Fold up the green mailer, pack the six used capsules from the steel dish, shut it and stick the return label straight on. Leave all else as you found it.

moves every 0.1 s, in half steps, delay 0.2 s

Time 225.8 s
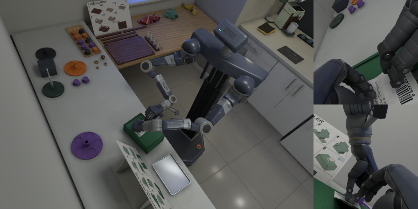C552 R537802442444561445453421460019t515528624i524563625m507562625r490540565l479539560e532771540 L522808428499600501581502442000t515458622i524450625m506450624r490458560l478460554e618766420

R510496509
R508498509t500502500
R509500507t500502500 Lm500501500
R512502508
R514500512
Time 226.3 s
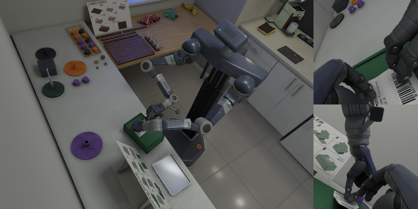C552 R539802444444562445453421460017t515530624i524563625m507563625r490540566l479539560e532771541 L522808428498600501581502442000t515458622i524450625m506450624r490458560l478460554e618766420

R514500513
R511500510
hold
Lt499498500
hold
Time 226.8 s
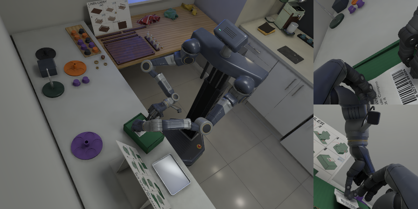C552 R542802447444562445453421460017t515531624i524563625m507563625r490540566l479539560e533772542 L522808428498600500581502442000t515458623i524451625m506450624r490458560l478460554e618766420

hold
Lt500492497i499502500m499503499r500501501l501500501
Lt503477489i497509496m499510495l501500500
R501500497 Lt505464479i495516491m498516489r500500499l500500499
Lt505464478i494516490m499516489r500499497l500500498
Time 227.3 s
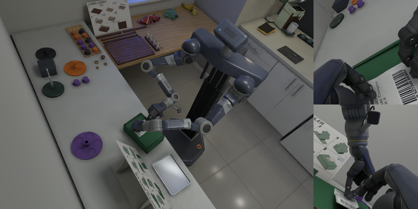C552 R542802447444562445453421460017t515531624i524563625m507563625r490540566l479539560e533772542 L522808428498600500581502442000t515456622i524451625m505451624r490459561l479460555e618766420

Lt505467480i495517491l500499498
Lr499499498l500499498
R502500499 Lr499499498l500499498
R501498502500496500500t500497500i500503500m500503500 L510512498t506468480i495518491
R493490509506486498500 L517498510t505472482i496516492m499514491r500499498l500499498
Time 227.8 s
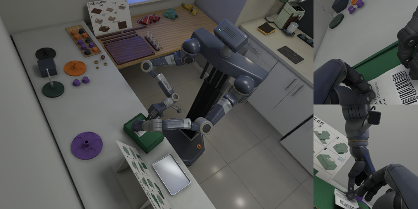C552 R542802447444562445453421460017t515531624i524563625m507563625r490540566l479539560e533772542 L523808428499600501581502442000t515451621i523450625m506451624r490458557l478459552e618766420

R485480522511474495500e462414547 L530482524t503479488i497512494m499510494r500499498
R485474530513468494500 L537476534t501487493i499507497m499506497r500499498l500499498
R486474532515466494500 L538482538t500495496i500503499m498502499r500499498e527518486
R482474529515468494500e488390573 L536498532t498504500i500500501m497498502r500499498l500499498
R475472528517470493500e506398576 L527510523t499505500i499499501r500500501l501501501
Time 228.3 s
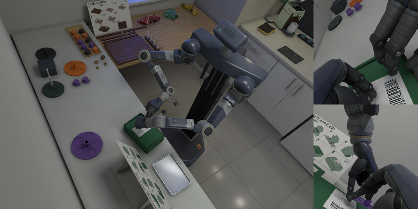C552 R538797452460569440461428443023t515528624i524566625m507566625r490540566l479539560e525750555 L529804435499600500581500442000t516451621i526450625m505450624r490456554l478457549e624771417

R462470527518470492500e517390571 L516520513r500501503l501502503e507512501
R451466528519470494500 L506524504r500502505l501502504e505510507
R445464528521472493500 L504514498m500499500l501501504
R440464528523472492500 Lr500501503
R441468525523474492500 L504494498l500501502
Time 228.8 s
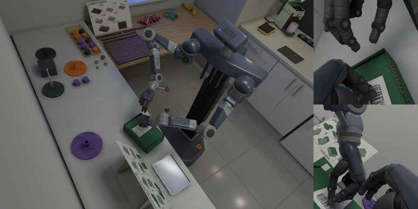C552 R527789460481581445476442422023t515528624i524566625m507566625r490540566l479539560e530721573 L533808438499600500581501442000t515456621i525449626m504450625r490458558l478459553e628774418

R442472527523478492500 L504484500t499500501i500501500
R458478523515486496500 L518480516
L543488540
R504496500 L545506539m501501500l501500500
R508498499500498500500 L525522518
